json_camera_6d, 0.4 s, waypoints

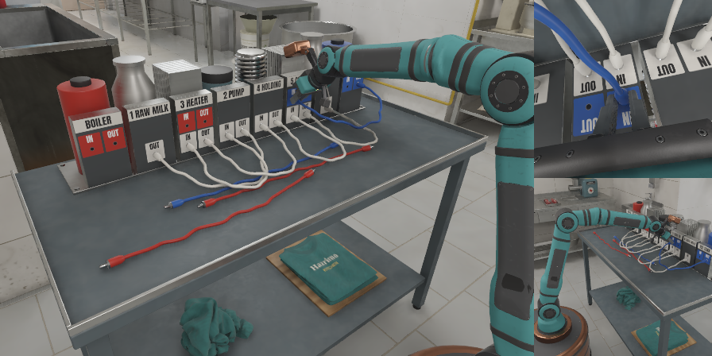R 100 -265 1321, -43 31 85, -80 29 -52, 18. Camera 568, 2 -86 -51
{"arm": {"position": [0.100, -0.265, 1.321], "rotation": [0.408, 0.905, -0.121, -0.804, 0.293, -0.517], "gripper": 0.018}}

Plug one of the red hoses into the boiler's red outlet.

{"arm": {"position": [0.102, -0.267, 1.311], "rotation": [0.408, 0.905, -0.121, -0.804, 0.293, -0.517], "gripper": 0.028}}
